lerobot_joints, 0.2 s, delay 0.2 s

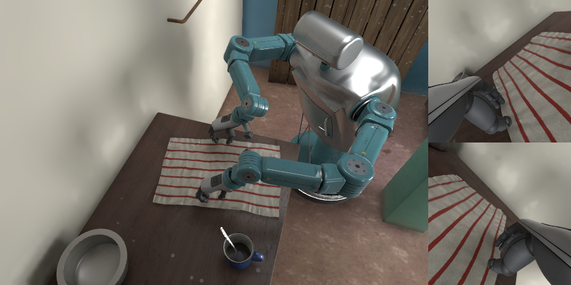R joints 136 -1 -99 79 -103 104 -63, 641 -1 44, 2 -2 -100, 75 -66 3, 28, tips 15 25 124, 21 69 125, 4 68 125. L joints 127 35 -92 70 89 -59 11, 773 198 43, 2 -1 -100, -90 43 -2, 28, tips 15 -25 124, 21 -68 125, 4 -69 125. Torso joints 23. Camera 925 627 903, -23 -58 -78, -90 43 -5
{"right_j1.pos": 135.8, "right_j2.pos": -1.0, "right_j3.pos": -98.7, "right_j4.pos": 79.4, "right_j5.pos": -103.4, "right_j6.pos": 103.6, "right_j7.pos": -63.2, "right_grip.pos": 29, "right_thumb_x.pos": 15.2, "right_thumb_y.pos": 25.3, "right_thumb_z.pos": 124.2, "right_index_x.pos": 21.0, "right_index_y.pos": 68.6, "right_index_z.pos": 125.4, "right_middle_x.pos": 4.2, "right_middle_y.pos": 68.3, "right_middle_z.pos": 125.4, "left_j1.pos": 126.7, "left_j2.pos": 35.3, "left_j3.pos": -91.5, "left_j4.pos": 69.8, "left_j5.pos": 89.3, "left_j6.pos": -59.2, "left_j7.pos": 10.9, "left_grip.pos": 29, "left_thumb_x.pos": 15.0, "left_thumb_y.pos": -25.2, "left_thumb_z.pos": 124.0, "left_index_x.pos": 21.3, "left_index_y.pos": -67.9, "left_index_z.pos": 125.0, "left_middle_x.pos": 4.2, "left_middle_y.pos": -68.8, "left_middle_z.pos": 125.0, "t1.pos": 23.1}

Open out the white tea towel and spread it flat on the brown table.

{"right_j1.pos": 133.7, "right_j2.pos": 0.9, "right_j3.pos": -100.4, "right_j4.pos": 84.0, "right_j5.pos": -105.2, "right_j6.pos": 101.6, "right_j7.pos": -61.0, "right_grip.pos": 29, "right_thumb_x.pos": 15.2, "right_thumb_y.pos": 25.5, "right_thumb_z.pos": 124.2, "right_index_x.pos": 21.0, "right_index_y.pos": 68.8, "right_index_z.pos": 125.4, "right_middle_x.pos": 4.2, "right_middle_y.pos": 68.2, "right_middle_z.pos": 125.4, "left_j1.pos": 124.6, "left_j2.pos": 36.9, "left_j3.pos": -92.8, "left_j4.pos": 74.5, "left_j5.pos": 85.1, "left_j6.pos": -56.4, "left_j7.pos": 16.7, "left_grip.pos": 29, "left_thumb_x.pos": 15.1, "left_thumb_y.pos": -25.1, "left_thumb_z.pos": 124.0, "left_index_x.pos": 21.4, "left_index_y.pos": -67.9, "left_index_z.pos": 125.0, "left_middle_x.pos": 4.2, "left_middle_y.pos": -69.2, "left_middle_z.pos": 125.3, "t1.pos": 23.1}
